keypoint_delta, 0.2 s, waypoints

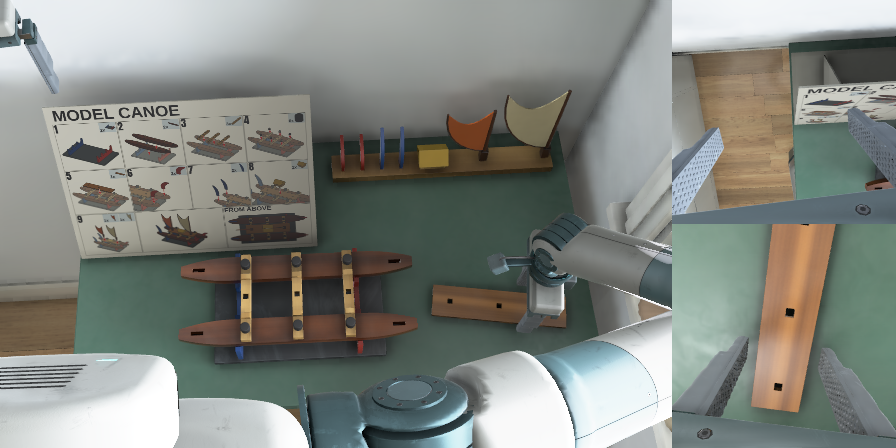R 324 1327 454, -1 100 0, 10 0 100, 72. L -479 1003 671, 0 100 0, 99 0 15, 128. Base. Camera 1362, 0 91 41, 100 0 0

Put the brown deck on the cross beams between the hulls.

R500512500 L499500499501500501501500501 B500499500
